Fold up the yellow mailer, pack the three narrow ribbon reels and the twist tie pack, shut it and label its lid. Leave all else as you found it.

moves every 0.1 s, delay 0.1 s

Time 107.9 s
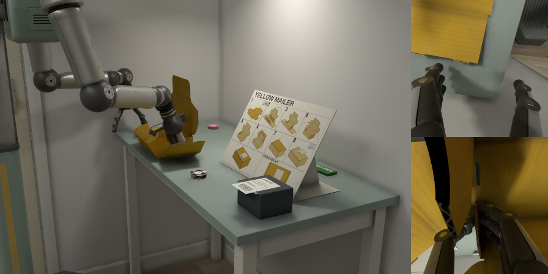C516 R476624655533593516457499590000t500489643i523504646m500504646r477504646e418555565 L411621742506600504412507453126t500576645i523426647m500426647r477426646e341559677

L503508493499500502500
L504502492
L504500492
hold
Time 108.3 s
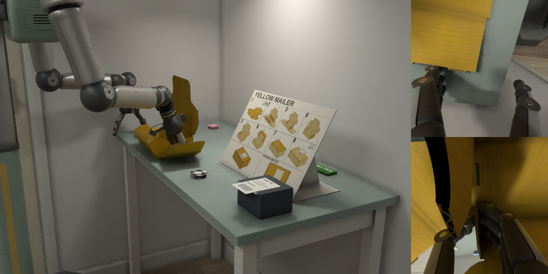C516 R476624655533593516457499590000t500489643i523504646m500504646r477504646e418555565 L412624740502600503412504452126t500576645i523426647m500426647r477426646e342558679

hold
hold
L501494497
L502488496
L502486495501501498500
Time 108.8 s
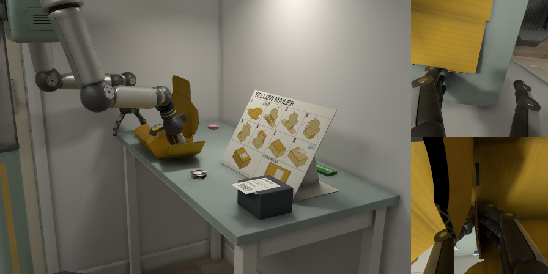C516 R476624655533593516457499590000t500489643i523504646m500504646r477504646e418555565 L413623739503600503412504452126t500576645i523426647m500426647r477426646e342558679

L503488493502500496500
L504489491504500493500
L505489490505500490500
L504489488505500490500
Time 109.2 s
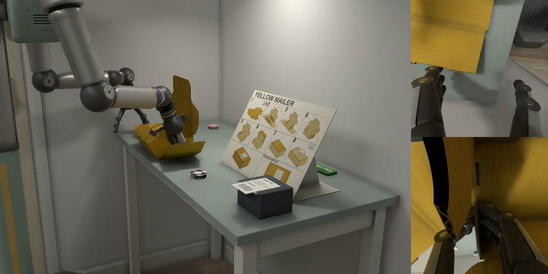C516 R476624655533593516457499590000t500489643i523503646m500504646r477504646e418555565 L414618736509599506413511452126t500576645i523426647m500426647r477426646e339559675

L505489487505501491500
L507488485504501492500
L508487485503500494500i500501500
L509487483503500495500
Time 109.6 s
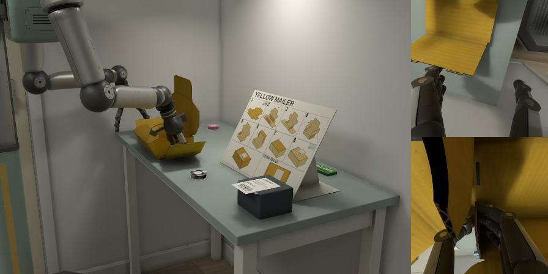C516 R476624655533593516457499590000t500489643i523503646m500503646r477504646e418555565 L416613731523597512415526454126t500576645i523425647m500426647r477426646e334559665

L509489482503501495500
L510490480502501496500e491499493
L511491478502500497500
L512494475501499498500
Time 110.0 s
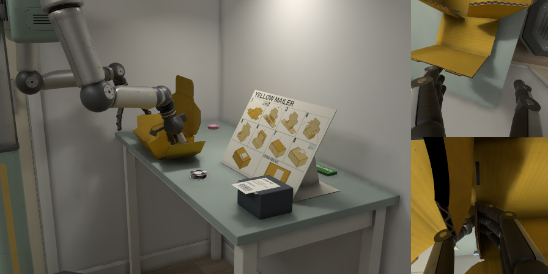C516 R476624655533593516457499590000t500489643i523503646m500503646r477504646e418555566 L421607722530594516418534455126t500576645i523426646m500426647r477426646e328558663

L512498474500499499500
R497513495 L513501473499497499500
L513502473499496500500
L514501470498497500500
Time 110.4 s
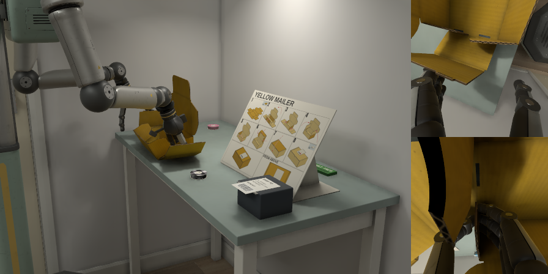C516 R476625654533593516457500591000t500488643i523503646m500503646r477503646e418555565 L425606714532593517421536451126t500576645i523423645m500426647r477426646e325558667

L512500475499497500500i500505502
L506499486i500506503
L502500495500500500500i500506503
Li500506503
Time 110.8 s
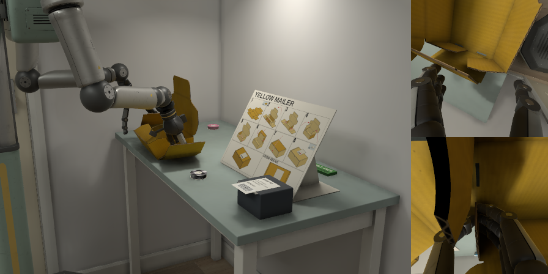C516 R476625654533593516457499590000t500488643i523503646m500503646r477502646e418555565 L429606703532593517423536447126t500576644i523423645m500426647r477426646e324558674

L500501500i500506503
L500501502500501501500i500507503
L498500512500504502500
L494500524500507503500i500507502
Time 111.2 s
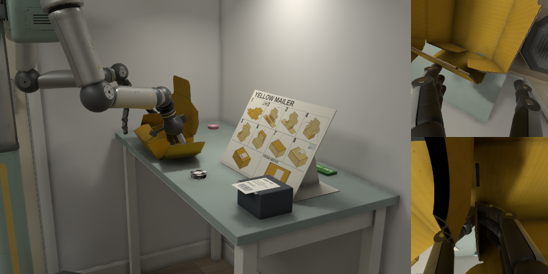C516 R476625654533593516457500590000t500488643i523503646m500503646r477502646e418555565 L429606704533593517423537447126t500576644i523425646m500426647r477426646e325558672

L491502529500507504500
L490504528500506504500
L491507526500505504500
L491510523499504504500i500501500
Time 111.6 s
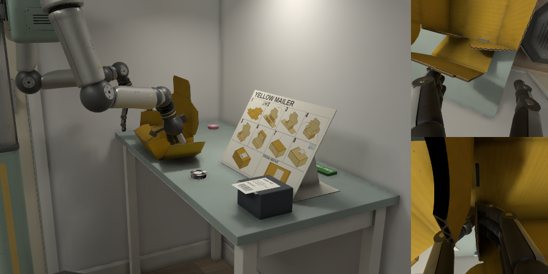C516 R476625654533593516457500590000t500488643i523503646m500503646r477502646e418555565 L426607716530594514417533455126t500576644i523430648m500426647r477426646e330558666

L492511516499502504500
L495512507499501504500i500499500
L501509497i500498500
L506503487501500500500i500497499
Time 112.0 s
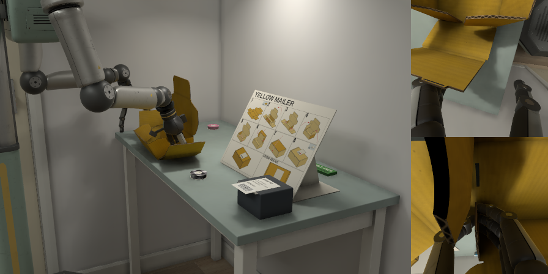C516 R476625654533593516457500590000t500488643i523503646m500503646r477502646e418555565 L423611722525596512414528457126t500576645i523430648m500426647r477426646e333559666

L508494481502500497500
L508488481502500496500i500498499
L508490482502499496500
L508495481501498498500i500498499
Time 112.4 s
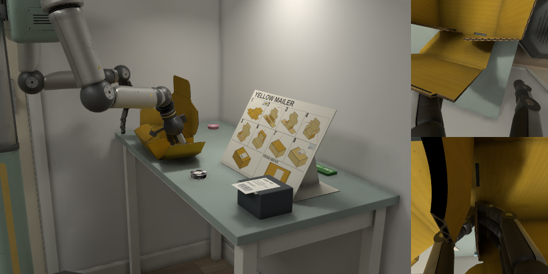C516 R476625654533593516457500591000t500488643i523503646m500503646r477502646e418555565 L426609714529595514415532457126t500576645i523427647m500426647r477426646e328558667

L509497479500497498500
L511497476499495498500
L510498476499495498500i500498500
L509499478499496499500
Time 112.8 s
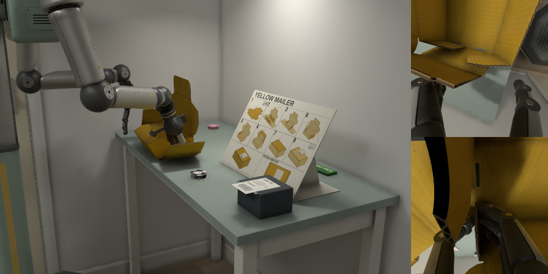C516 R476625654533593516458500591000t500488643i523503646m500503646r477502646e418555565 L430608706531594515419534453126t500576645i523426646m500426647r477426646e327559671

L506499486499498499500
L503500495
hold
L501500499i500501500
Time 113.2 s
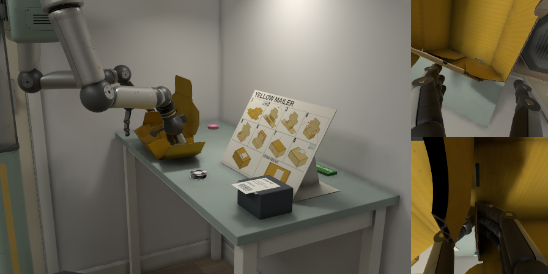C516 R476625654533593516458500591000t500488643i523503646m500503646r477502646e418555565 L432608700532594515422535448126t500576645i523424646m500426647r477426646e327559673

Lt500497500i500504500m500502500r500502500
L503500497500499499500t500496502i500503501r500502501
L506500495501496497500t500490504i500507503m500505502r500505502e501500493
L506501494501496495500t500480505i500512504m500510503r500510503e501500491
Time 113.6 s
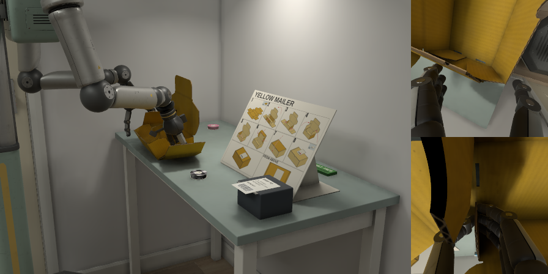C516 R476625654533593516458500591000t500488643i523503646m500503646r477502646e418555565 L433608700533593516424536446126t500573645i523426646m500428647r477428647e327559673

L507501493501496495500t500478505i500513504m500511503r500512503
L506501493501496495500t500474503i500515504m500513503r500513503
L506501494500496496500t500476501i500515503m500511502r500512502
L505500496500498498500
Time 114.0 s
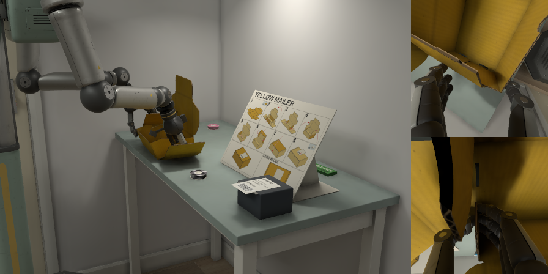C516 R476625654533593516458500591000t500488643i523503646m500503646r477502646e418555565 L435608697539590520432543440087t500547651i523435649m500442651r477443651e327559669

L504500497500500500500t500486498i500514501m500507500r500507500
L503499498t500495498m500504499r500504499
L503499498499501501500t500501497i500512500m500502498r500501498
L503499498499500501500t500505497i500511499m500500497r500500497
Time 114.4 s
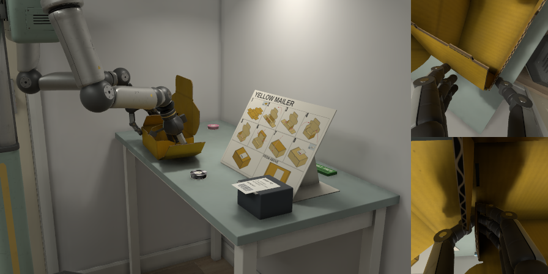C516 R476625654533593516458500591000t500488643i523503646m500503646r477502646e418555565 L436607697540590520433543439072t500539650i523439649m500449651r477450651e327559669

L504499498t500506497i500509499r500499498
L504499498500501501500t500506498i500506499m500499498r500499498
L504499498499501502500t500507498i500505499m500498498
L503499499r500499499
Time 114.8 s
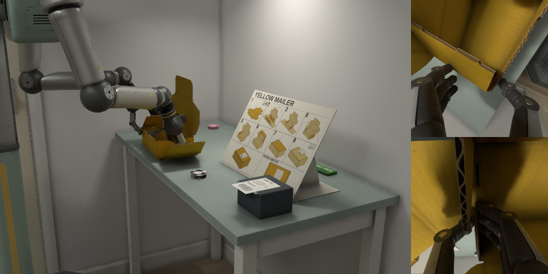C516 R476625654533593516457500591000t500488643i523503646m500503646r477502646e418555565 L438607697539590520434542438079t500546647i523443647m500449648r477449648e329559670

L503499499500500501500t500506498i500498499r500498499
L503500499500500501500t500502499i500501500
L503500499i500501500m500501500r500500499
L503500500t500501500m500501500r500499500
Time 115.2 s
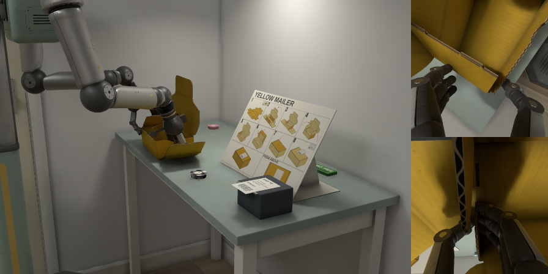C516 R476625654533593516457500590000t500488643i523503646m500503646r477502646e418555565 L439607697538591519434541437085t500551645i523443646m500448647r477448647e331559672

L504500499t500495500i500504501m500503500r500502500
L504500499500500500500
L504500499500500501500
L505500498502498504500i500504501
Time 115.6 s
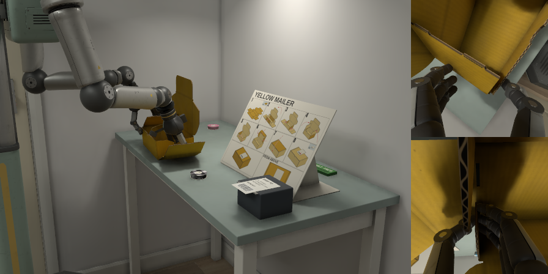C516 R476625654533593516458500591000t500488643i523503646m500503646r477502646e418555565 L439607697538591520435541436082t500549645i523443646m500450647r477449647e332559672

L506500498504497508500
L505502499502498512500i500505501
L504504500499500512500t500498500
L501502499500503502500t500496500m500502500r500502500
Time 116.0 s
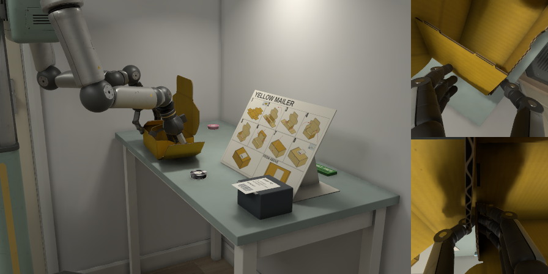C516 R476625654533593516458500591000t500488643i523503646m500503646r477502646e418555565 L441607696526593524432536435080t500548645i523444646m500450647r477450647e341558686

L499499498502507493500t500495500i500506501
L500498497502512491500t500494500m500503500r500503500
L501498497502515493500i500507500r500503500
L503499496503514498500t500495500m500502500
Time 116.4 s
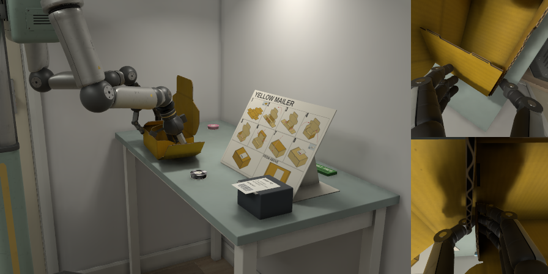C516 R476625654533593516458500591000t500488643i523503646m500503646r477502646e418555565 L441606695538590521427544447075t500546645i523445647m500453647r477452647e333559676

L504500496503512502500i500506500m500502500r500502500
L504501497504511504500t500497499i500504500m500501500r500501500
L504501497504510505500i500504500
L503502496503511506500t500496499m500501500r500501500
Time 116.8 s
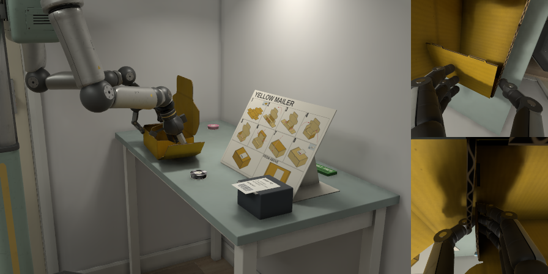C516 R476625654533593516458500591000t500488643i523503646m500503646r477502646e418555565 L442606694539590520419544460074t500546645i523447646m500454647r477454647e333559678

L503502495502511507500t500496500i500505500
L503502495502511508500t500495500i500506500m500503500r500503500
L502503496502511508500t500494500
L502503496501510507500i500505501m500503500r500503500
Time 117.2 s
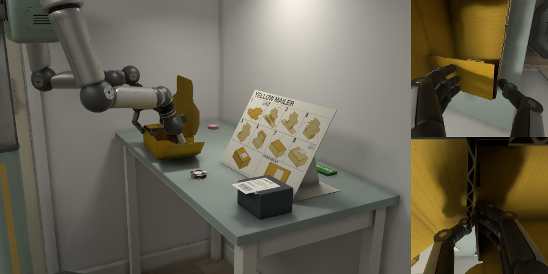C516 R476625654533593516458500591000t500488643i523503646m500503646r477502646e418555565 L443607692532593519410536476072t500545645i523450646m500455647r477455647e336558683

L501503496500509507500t500494500i500504501m500504500r500503500
L502503497500509506500t500494500i500504500
L502503497500509506500t500493500m500505500r500503500
L502504497499508507500t500492500i500504500m500504500r500504500
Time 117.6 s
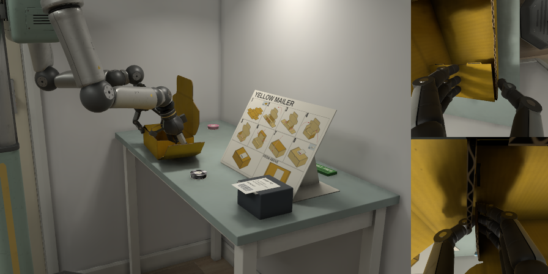C516 R476625654533593516458500591000t500488643i523503646m500503646r477502646e418555566 L443608690526595516404527491066t500542645i523456646m500458646r477457646e340558684

L502505497498508507500t500490499i500504500m500504500r500505500
L502505497498508507500t500489499i500504500m500504500r500506500
L503506498498508508500t500488499i500504500m500504500r500507500
L504508498497507510500t500488499i500504500m500505500r500508500
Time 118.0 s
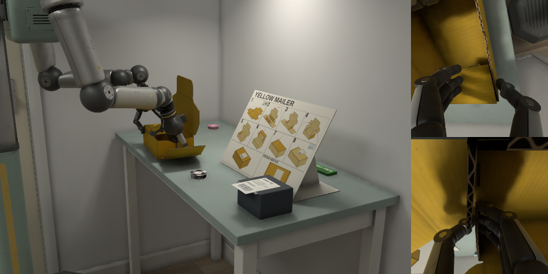C516 R476625654533593516458500591000t500488643i523503646m500503646r477502646e418555566 L444610689517598512401517502059t500539645i523460646m500463647r477460646e345558682

L504509499495505512500t500488499i500504500r500507500
L504509501495501511500t500492499i500502500m500502500r500504500
L503508502496496509500t500499500i500499500m500498500r500500501
L502508503497493507500t500504500m500495500r500497500
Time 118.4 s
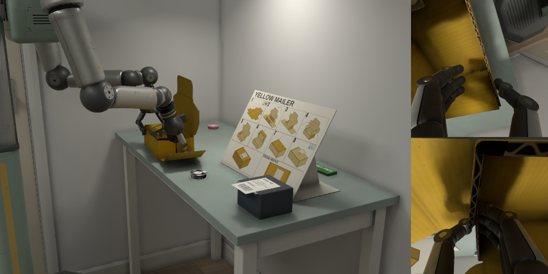C516 R476625654533593516458499591000t500488643i523504646m500503646r477502646e418555566 L444613689503600506400503505053t500536645i523463647m500466647r477464646e352557680

L502507504497492507500t500505500
L501506504498492507500t500504500r500497500
L500504504498493506500t500503500r500497501
L499503503499494505500t500502500
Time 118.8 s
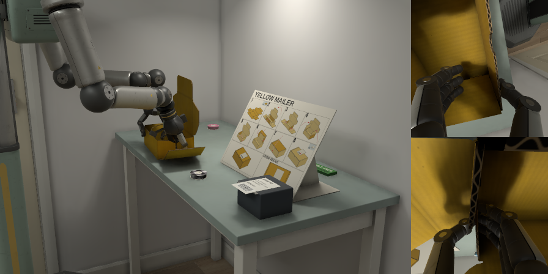C516 R476625654532593516458499591000t500488643i523504646m500503646r477502646e418555565 L445615690493600503400493494062t500541645i523461646m500461647r477461646e359555679

L499502502499495503500t500501500
Lt500499500
L500501501500499501500t500499500
hold
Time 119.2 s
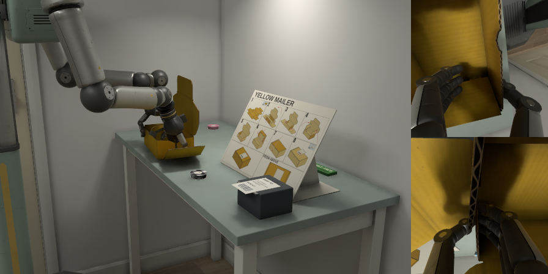C516 R476625654532593516458499591000t500488643i523504646m500503646r477502646e418555565 L445616691489599501401489489063t500542645i523461646m500461647r477459647e362554680

Lr500501500
L499501501500499499500t500501500i500497500m500497500r500498500
L495502501501498495500t500505500i500494500m500494500r500494500
L492503500503498491500t500502500i500498500m500498500r500497500
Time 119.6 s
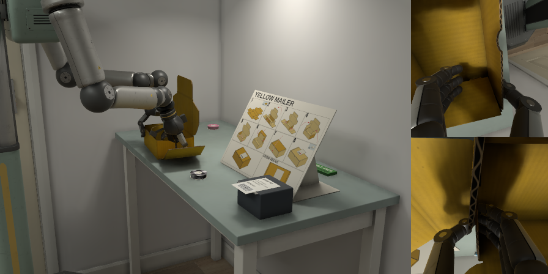C516 R476625654532593516458499591000t500488643i523504646m500503646r477502646e418555565 L444616691492600501401492488066t500543645i523459647m500459647r477458647e360555679

L492503501502500493500t500504500i500496500m500496500r500494500
L494501502501503498500t500502500i500498500m500499500r500498500
L495501505500507500500t500505500i500495500m500495500r500496500
L495501506500511500500t500502500i500498500m500498500r500499500
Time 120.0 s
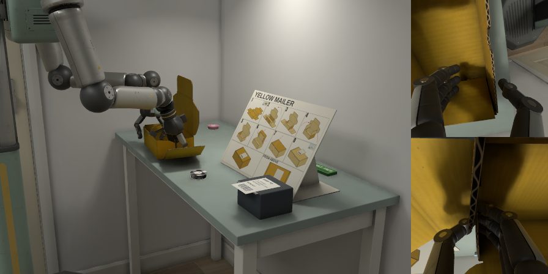C516 R476625654533593516458499591000t500488643i523504646m500503646r477502646e418555565 L442617691498600503400498491071t500545645i523456647m500456647r477452647e355556679

L495501508500515500500t500505500i500496500m500495500r500496500
L495502509500517500500t500502500i500498500m500498500r500498500
L497502508500515500500t500503500i500497500m500497500r500497500
L499502506500512500500t500501500i500499500m500500499r500500499
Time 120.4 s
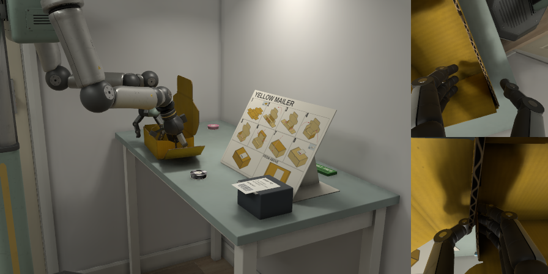C516 R476625654533593516458499591000t500488643i523504646m500503646r477502646e418555565 L440617694499600504401499514079t500549645i523453647m500452647r477450646e352557679

L501501505501511500500m500501500r500501500
L501501505501510500500t500498500i500502500
L501501505501510500500i500503500m500502501r500505501
L501501504501510500500t500494500m500503500
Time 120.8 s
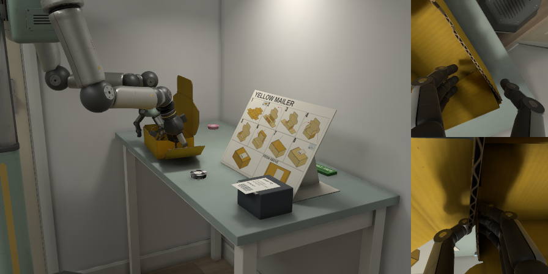C516 R476625654532593516458499591000t500488643i523504646m500503646r477502646e418555565 L441618696500600506405498532078t500549645i523453647m500453647r477451646e351557680

L501501504501510499500m500503500
L501501504501510499500t500495500i500502500m500503500
L501504504502512496500t500496500i500502500m500503500r500503500
L502507505503514493500t500496500i500504500m500504500r500504500
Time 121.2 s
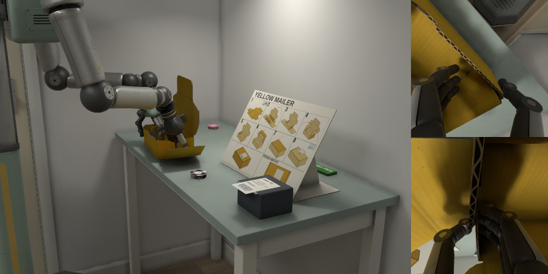C516 R476625654533593516458499591000t500488643i523504646m500503646r477502646e418555565 L441618697503600508411499545070t500544645i523455647m500456647r477454647e350557681

L501507504503515493500t500496500i500504500m500504500r500505500
L501505504502515494500t500496500i500504500m500504500r500505500
L501504504501516494500t500495500i500504500m500504500r500506500
L502503504501515493500i500504500m500504500r500506500
